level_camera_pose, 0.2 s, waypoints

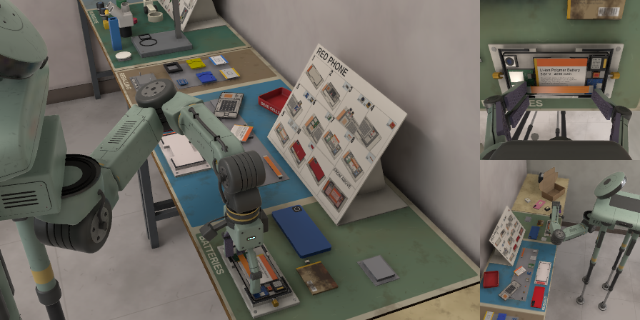R -15 858 875, 0 100 0, 35 0 -94, 107. Base. Camera 889, -2 56 83, 100 3 0
R496714469500600500535500406107 B500500500

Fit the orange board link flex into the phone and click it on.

R496715469500600500534500406105
